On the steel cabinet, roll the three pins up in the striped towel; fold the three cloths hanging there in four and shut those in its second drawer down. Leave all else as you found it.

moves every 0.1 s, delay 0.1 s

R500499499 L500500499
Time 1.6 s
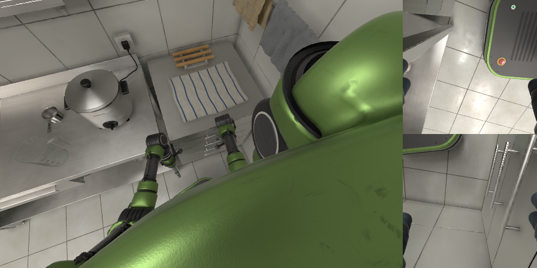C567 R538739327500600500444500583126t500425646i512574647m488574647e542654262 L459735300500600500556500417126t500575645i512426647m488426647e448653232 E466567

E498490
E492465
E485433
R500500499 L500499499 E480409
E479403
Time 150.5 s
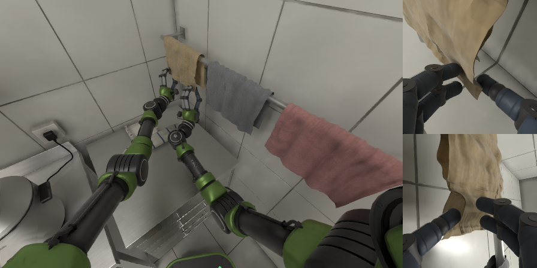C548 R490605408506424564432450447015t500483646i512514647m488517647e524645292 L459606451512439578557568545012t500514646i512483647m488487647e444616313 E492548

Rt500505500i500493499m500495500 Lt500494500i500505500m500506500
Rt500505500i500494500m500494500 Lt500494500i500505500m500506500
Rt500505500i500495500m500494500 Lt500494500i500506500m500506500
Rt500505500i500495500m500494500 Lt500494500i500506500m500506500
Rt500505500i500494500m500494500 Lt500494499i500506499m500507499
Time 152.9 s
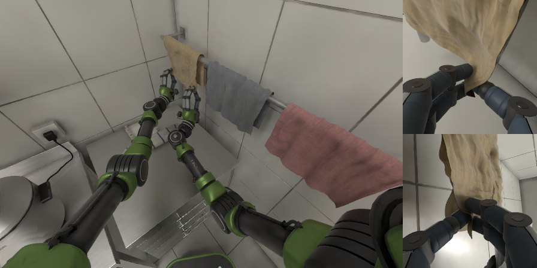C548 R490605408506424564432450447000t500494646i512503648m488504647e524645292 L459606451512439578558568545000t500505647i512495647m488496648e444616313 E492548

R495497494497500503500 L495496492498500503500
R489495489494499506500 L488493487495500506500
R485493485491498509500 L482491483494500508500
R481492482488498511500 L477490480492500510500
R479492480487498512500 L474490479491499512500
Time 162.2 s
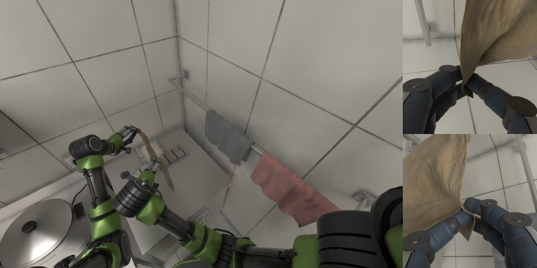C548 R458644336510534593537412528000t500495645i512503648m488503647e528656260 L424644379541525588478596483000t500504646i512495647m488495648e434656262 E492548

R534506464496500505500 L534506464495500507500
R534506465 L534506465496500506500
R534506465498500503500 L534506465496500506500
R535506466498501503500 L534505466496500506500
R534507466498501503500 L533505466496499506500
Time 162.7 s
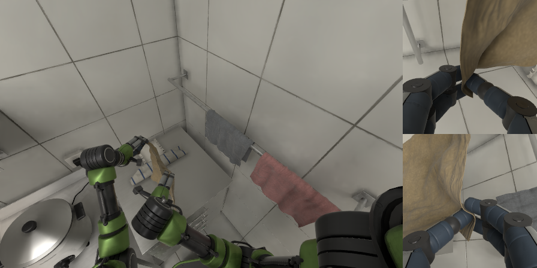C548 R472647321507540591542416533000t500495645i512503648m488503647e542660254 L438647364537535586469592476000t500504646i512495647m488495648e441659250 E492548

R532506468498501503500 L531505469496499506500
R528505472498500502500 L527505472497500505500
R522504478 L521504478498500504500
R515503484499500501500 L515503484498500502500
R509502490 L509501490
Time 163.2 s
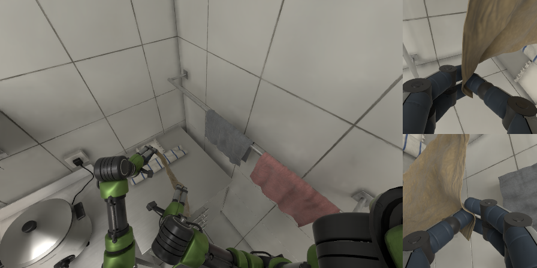C548 R482649311507542591545418535000t500495645i512503648m488503647e555661250 L447649354534541585463589472000t500504646i512495647m488495648e443661241 E492548

hold
R502500498
hold
hold
hold
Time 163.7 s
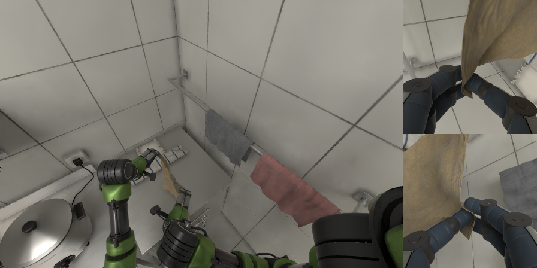C548 R483650309507542590545418535000t500495645i512503648m488503647e557661249 L449650353534542584463588471000t500504646i512495647m488495648e444661240 E492548

hold
hold
hold
hold
hold
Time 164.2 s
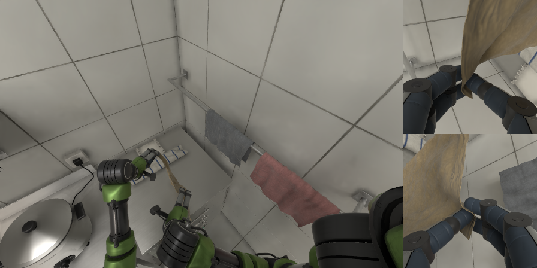C548 R483650309507542590545418535000t500495645i512503648m488503647e557661249 L449650353534542584463588471000t500504646i512495647m488495648e444661241 E492548

hold
hold
hold
hold
hold
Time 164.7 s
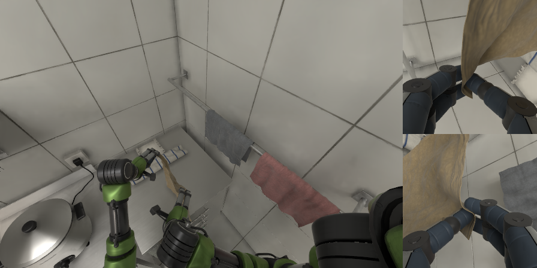C548 R483650309507542590545418535000t500495645i512503648m488503647e557661249 L449650353534542584463588471000t500504646i512495647m488495648e444661241 E492548

hold
hold
hold
hold
hold
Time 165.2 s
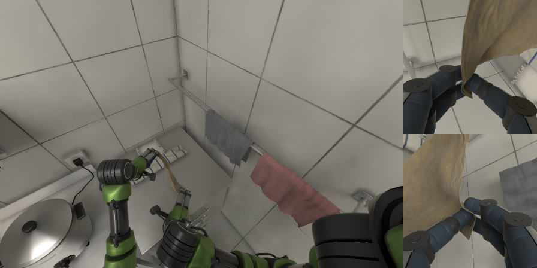C548 R483650309507542590545418535000t500495645i512503648m488503647e557661249 L449650353534542584463588471000t500504646i512495647m488495648e444661241 E492548

hold
hold
hold
hold
hold
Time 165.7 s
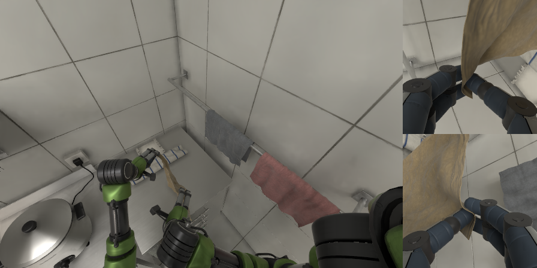C548 R483650309507542590545418535000t500495645i512503648m488503647e557661249 L449650353534542584463588471000t500504646i512495647m488495648e444661241 E492548

hold
hold
hold
hold
hold
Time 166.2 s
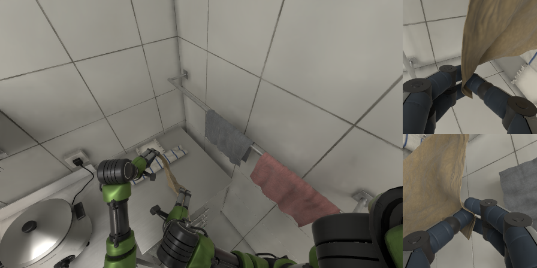C548 R483650309507542590545418535000t500495645i512503648m488503647e557661249 L449650353534542584463588471000t500504646i512495647m488495648e444661241 E492548

hold
hold
hold
R502501500 L503501501500500501500
R504503502499501500500 L505503503
R508506506499501501500 L509506506499500502500
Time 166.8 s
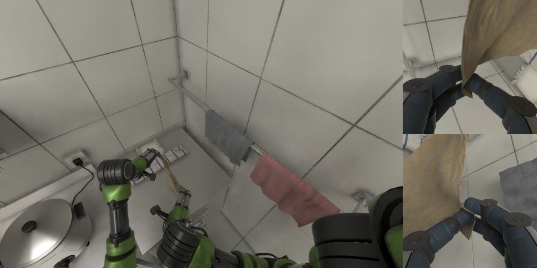C548 R483650310507542590545418535000t500495645i512503648m488503647e557661249 L449650353534542584463588471000t500504646i512495647m488495648e444661241 E492548

R512508509498501501500 L512508509498500503500
R516511512498501501500 L516511513497500504500
R519514514498502501500 L518513515497500504500
R520516515498502501500 L520516516497500504500
R520517515498502501500 L520517515497500504500
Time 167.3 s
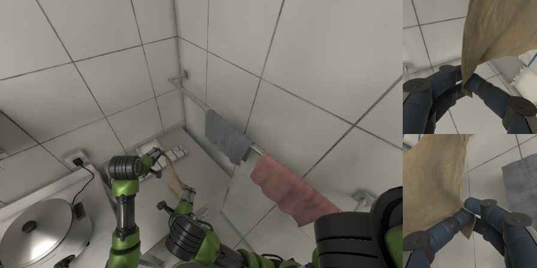C548 R489654314508545589547420536000t500495645i512503648m488503647e562660247 L455654358532546583459586469000t500504646i512495647m488495648e445660245 E492548

R520518515498502501500 L520518515497500504500
R520519514498502501500 L520518515498500504500
R520520514498501501500 L521519514498500504500
R520520514498501501500 L521519514498499504500
R520520514498501501500 L520519514497499504500
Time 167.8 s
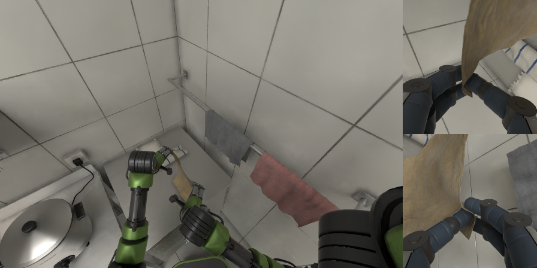C548 R497663321509548587549421538000t500495645i512503648m488503647e569659242 L463663365529551581454582465000t500504646i512495647m488495648e446660250 E492548

R520519514498502501500 L520519514497499504500
R520519514498502501500 L520519514497500505500
R519519514498501501500 L520519514497500504500
R519520513498501501500 L519519514498500504500
R519520513498501501500 L519519514498500503500
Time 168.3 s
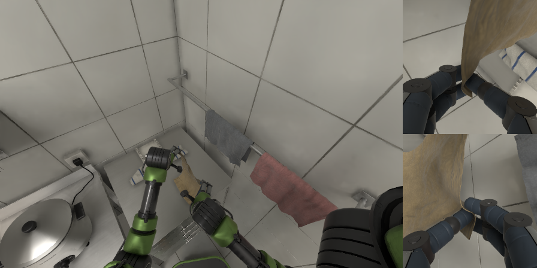C548 R504670327510551586550423539000t500495645i512503648m488503647e571658236 L470670370526555579450578462000t500504646i512495647m488495648e449658255 E492548

R519521513498501501500 L519520513498500503500
R519521513498501502500 L519521513498500503500
R518521513498501502500 L519521513
R518521513498501502500 L518521513499500502500
R518521513498501502500 L518521513498500502500
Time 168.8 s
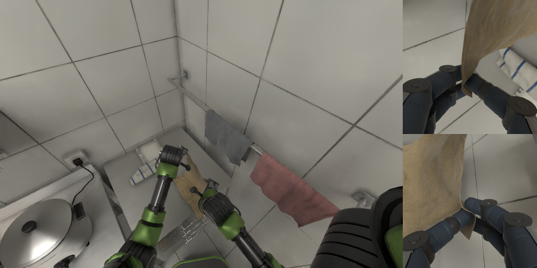C548 R511679333511553584553425541000t500495645i512503648m488503647e570657230 L478679376523558578447575460000t500503646i512495647m488495648e452657260 E492548

R519521513498501502500 L518521513498500502500
R519521513498501502500 L519520513498500502500
R518520513498501501500 L518520513499500502500
R516519512498501501500 L517519512499500502500
R514516511498500501500 L515517510499500502500
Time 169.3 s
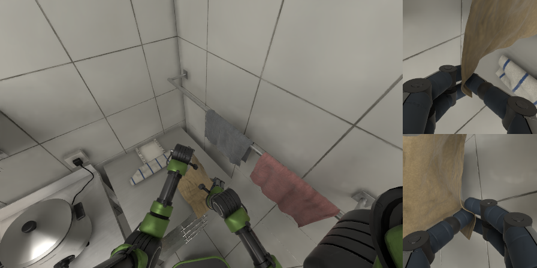C548 R519688339510556582555428542000t500495645i512503648m488503647e567657227 L486688382521561576445572458000t500503646i512495647m488495648e455654266 E492548

R511513508 L511513507
R508509505499500501500 L507509505499500501500
L504504502
R502502500
hold
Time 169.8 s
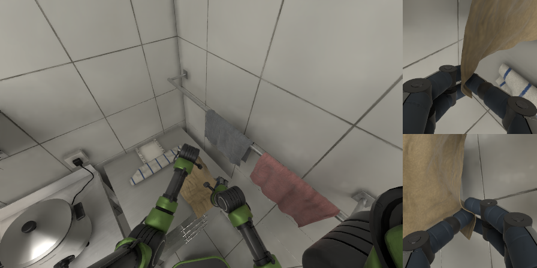C548 R523692341510558581556429544000t500495645i512503648m488503647e565657227 L489692385520562576444571457000t500503646i512495647m488495648e457653269 E492548

L500500499
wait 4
R499499499 L498499499
hold
hold
hold
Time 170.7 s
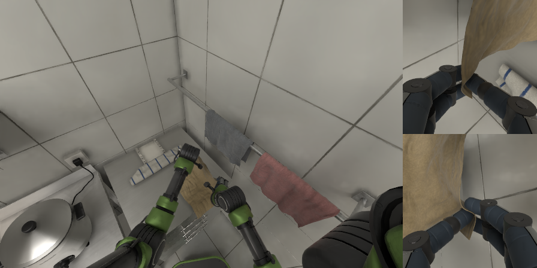C548 R523692342510558581556429544000t500495645i512503648m488503647e565657227 L489692385520562576444571457000t500503646i512495647m488495648e457653270 E492548

R499500499 L499500499
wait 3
R497501497 L497501497
R494503494 L494503494500500501500
R490507490499501501500 L489507490
R486510486 L485510487499500501500
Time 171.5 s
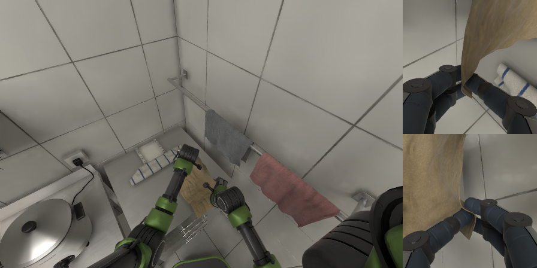C548 R521694340510558581556430544000t500495645i512503648m488503647e566657227 L486694383520563575444570457000t500503646i512495647m488495648e456654268 E492548

R482513483498501501500 L482513484499500501500
R480515482498501501500 L480515483499500502500
R480517482498501501500 L480516482499500502500
R480518482498500502500 L480518482499500502500
R481520483497500502500 L482519483498500502500
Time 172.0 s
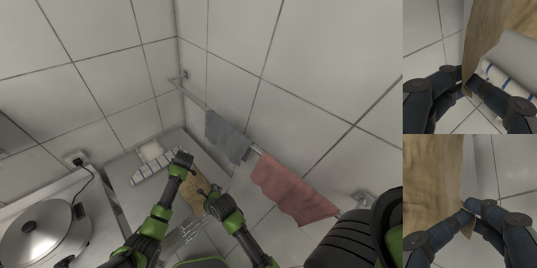C548 R513701333510560579558432545000t500495645i512503648m488503647e570657228 L479700377519564574442568455000t500503646i512495647m488495648e453656262 E492548

R482521483497500502500 L482521484498500503500
R483522484497501502500 L483522485498500503500
R483522485497501502500 L483523484498500503500
R483523485497501502500 L484523485498500503500
R484523485497501502500 L484523485
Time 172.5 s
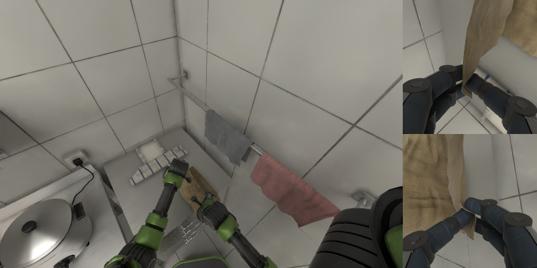C548 R507709328510564577560435547000t500495645i512503648m488503647e572657231 L473709371516567572440565454000t500503646i512495647m488495648e451658256 E492548

R485522485497501502500 L485522486498500503500
R487522486497501502500 L486522487
R488521488497501502500 L487521488498500503500
R489520490497501502500 L489521490498500503500
R490520491497501502500 L490519491498500503500
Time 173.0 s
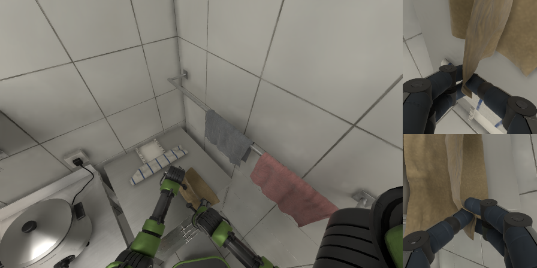C548 R502718323509567574562438548000t500495645i512503648m488503647e572658234 L467718367514569571437561452000t500503646i512495647m488495648e449659253 E492548

R490519492497501502500 L491519491498500503500
R491519492497500502500 L491519492
R492518492497500502500 L491518492498500502500
R493514493497500502500 L493515493
R495510495 L495510495499500502500
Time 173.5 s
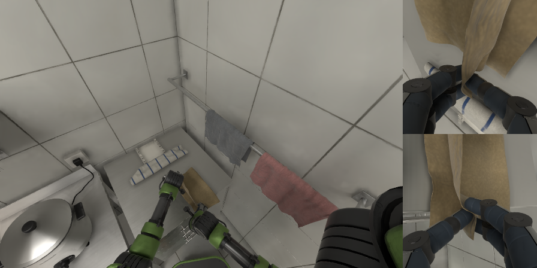C548 R498725320508570571564442550000t500495645i512503648m488503647e571658236 L464725364512572569435558451000t500503646i512495647m488495648e449659252 E492548

R497506497
hold
hold
hold
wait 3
R499499499501501498500 L499499499501500498500
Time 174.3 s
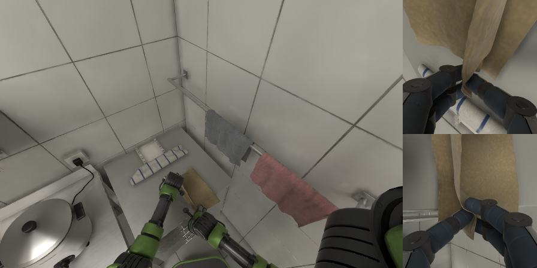C548 R497727320508571570564443551000t500495645i512503648m488503647e570658237 L463727363511572568435557450000t500503646i512495647m488495648e449659252 E492548

R499499498503501497500 L499499499502500496500
R499499498505500494500 L499499498504500494500
R499499498507500492500 L499498498506500492500
R498499498508500490500 L498498498507500491500
R498499497508500489500 L498498498508501490500
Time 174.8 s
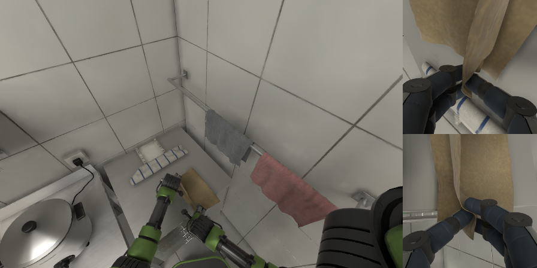C548 R497727319515564575559433545000t500495645i512503648m488503647e570659239 L463726363518566573441566454000t500503646i512495647m488495648e447660248 E492548

R498499497509500489500 L498497498508501490500
R498499498509500489500 L499497497508501490500
R498499498509500489500 L498498497507500490500
R499499498508500489500 L498498498507500490500
R499499498507500491500 L498498498506500491500
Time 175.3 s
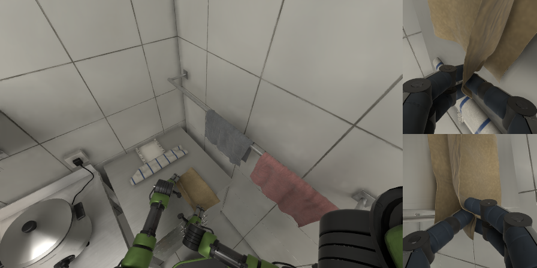C548 R497726319523552582547420537000t500495645i512503648m488503647e567660243 L462726363527556579450578462000t500503646i512495647m488495648e446661243 E492548

R499499498505500493500 L499498499506500493500
L499498499
R500499499502500498500
R500499499
hold
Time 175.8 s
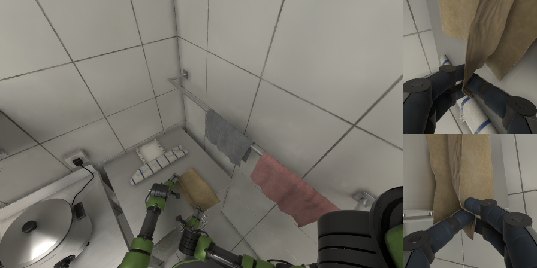C548 R496726319526547584543416533000t500495645i512503648m488503647e565660245 L462725363529551581454582465000t500504646i512495647m488495648e445661240 E492548

R500500499
hold
hold
hold
R501500499 L501499499
L502500499
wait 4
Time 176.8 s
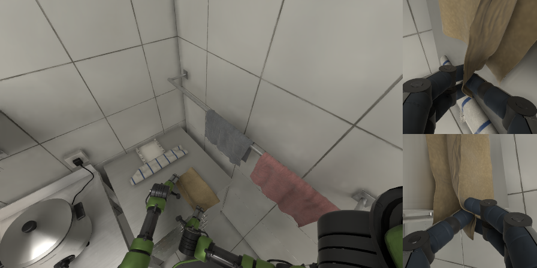C548 R497726319526547584543416533000t500495645i512503648m488503647e566660245 L463725363529551581454582465000t500504646i512495647m488495648e445661240 E492548

Rt500514493i500488493m500490495 Lt500485492i500511495m500514493
R501499500t500503497i500499497m500500498 L501498500t500497496i500501497m500503496
R501498500t500491500i500511499m500511500 L501497500t500511499i500491499m500491498
R502497500t500486500i500513499m500515500 L502496500t500515500i500488500m500487499
R502496500t500485501i500515499m500515500 L502496500t500516501i500487501m500486500
R502496501t500492501i500509500m500508500 L502496500t500509501i500492501m500491500
R502496501 L502496501t500503500i500497500m500497500
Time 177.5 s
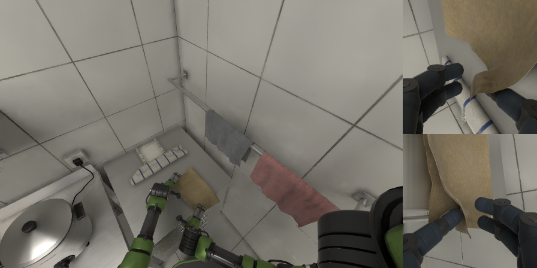C548 R497725319526547584543416533021t500480645i512518646m488518646e566660244 L463724363529551581454582465021t500520645i512481647m488481646e445661241 E492548

R502496500 L501496500
R500497497i500500501 L499496498
R497497493 L496497494
R493498488 L492497489
R490498484 L489497485
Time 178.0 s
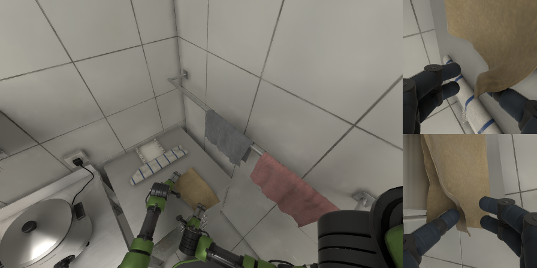C548 R497724318526547584543416533021t500480646i512518647m488518646e566660244 L462723362529551581454582465021t500519645i512482646m488482646e445661239 E492548

R488499481 L486497483
R487498479 L486497481
R487496478 L486494480
R487493478 L488490479
R489488478 L490484477
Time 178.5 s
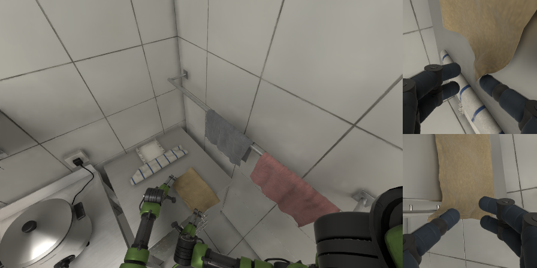C548 R492723310526547584543416533021t500480646i512518647m488518646e565660247 L457721355529551581454582465021t500519645i512482646m488482646e444661231 E492548

R491485478 L492480476
R493484481 L494479478
R495487485 L496482483
R497491490 L498488488
hold
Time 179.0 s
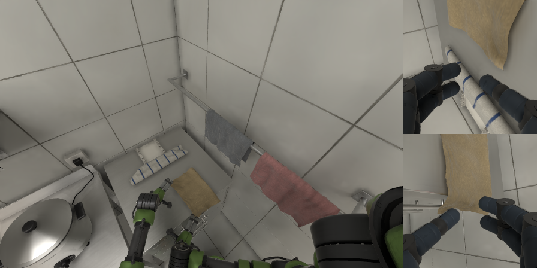C548 R489718304526547584543416533021t500480646i512518647m488518646e565660248 L454714347529551581454582465021t500519645i512482646m488482646e444660223 E492548

hold
hold
hold
R502500500500499499500t500492500i500508500m500508501 L502500497500500499500t500509500i500491500m500491500
R505500501500497498500t500484500i500517500m500517501 L503499494500499498500t500517500i500483500m500483500
R509501503500494496500t500484500 L506499488501498496500t500521500i500479500m500479500
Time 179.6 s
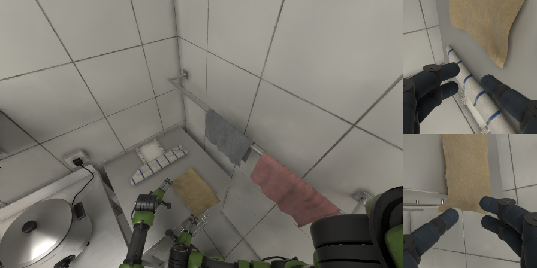C548 R489718303525547585542416534034t500474646i512524647m488525647e566660248 L455714346529551581455582465035t500527646i512475646m488475647e444660222 E492548

R512501505499491495500m500511500 L508498483501497494500
R516502507499489494500 L511498478501495493500
R519502509499487492500 L513497474502494491500
R521502510500485492500 L514497472502494491500
R521502510499484491500 L514497471502494490500
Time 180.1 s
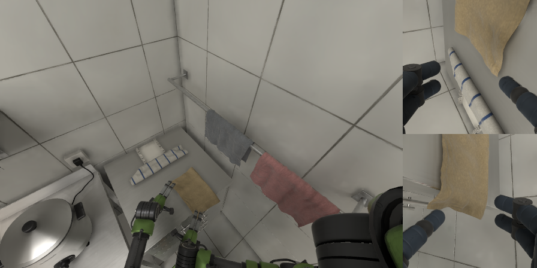C548 R495718307516546587529413540055t500463646i512535647m488535647e573659246 L459713338529546584466587464064t500541645i512460646m488460647e443658213 E492548

R521502510499484491500 L515497471502494490500
R521502510499484491500 L515497470502494490500
R521503510500484491500 L515497471502494490500
R521503510500484492500 L514498471502494490500
R520503510500485493500 L515499472502494491500
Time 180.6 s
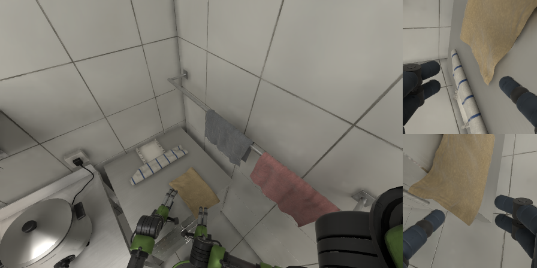C548 R503720311502546589508411546055t500463646i512535647m488535647e581656240 L464712327527540587481591464065t500542645i512460646m488460647e439655202 E492548

R520504510501485494500 L516500473503495492500
R518505510502485496500 L518502474504496494500
R517506510503485498500 L520504475505496496500
R516506510504486499500 L521506476505497498500
R515506510504486500500 L522507477505497498500
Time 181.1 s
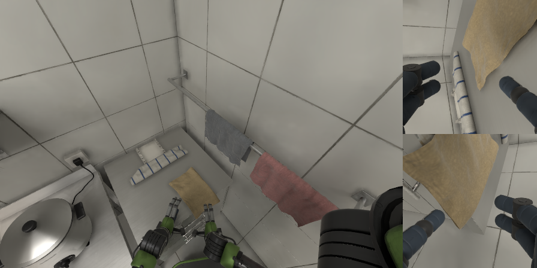C548 R510722316484544589493410543055t500463646i512535647m488535647e585653231 L472713316524533591491594468065t500542645i512460646m488460647e428651196 E492548

R515507509504486501500 L522507478505498498500
R515507509505486501500 L522507478505498498500
R515507509505486501500 L522508478506498498500
R515507509505487501500 L522508478506497498500
R515507510505487502500 L522509479506497498500
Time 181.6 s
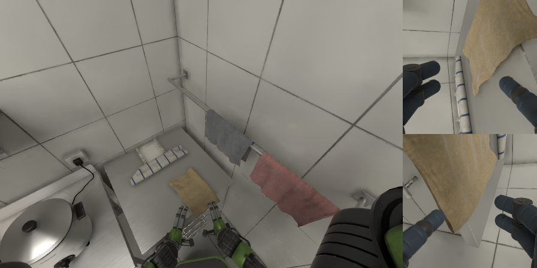C548 R515724320468539587488408537055t500463646i512535647m488535647e581651218 L480716308521526594493596475065t500542645i512460646m488460647e414650204 E492548

R515508510505487502500 L521509481506497498500
R515510510506487502500 L520513485506497498500
R514510510508488503500 L518517489507497498500
R514513509509489504500 L517523494507497498500
R514514509510491505500 L515527498508496497500
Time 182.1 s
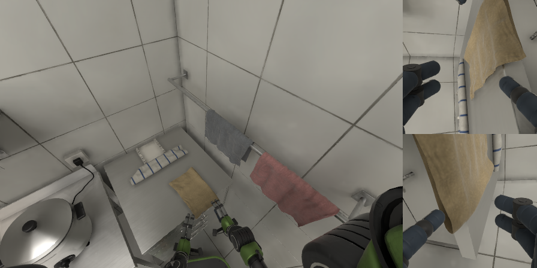C548 R520728323453530583486405527055t500463646i512535647m488535647e565651211 L488721303518517597496599483065t500542645i512460646m488460647e411653218 E492548

R514515509510491505500 L514529501508496497500
R513515510510492506500 L514530502508497497500
R512515509509492505500 L513528502507497497500
R511512508509493505500 L511525501506498498500
R508508506507495504500 L509520501505498498500
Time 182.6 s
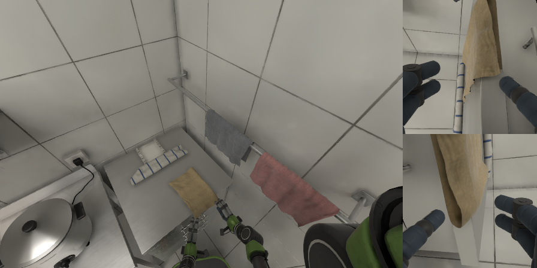C548 R525734327442516580492401513055t500463646i512535647m488535647e551655217 L493733303514506599501600494065t500542645i512460646m488460647e422658227 E492548

R505505504505496502500 L506514501
R502502502503498501500 L504508500502499499500
hold
hold
L500500500
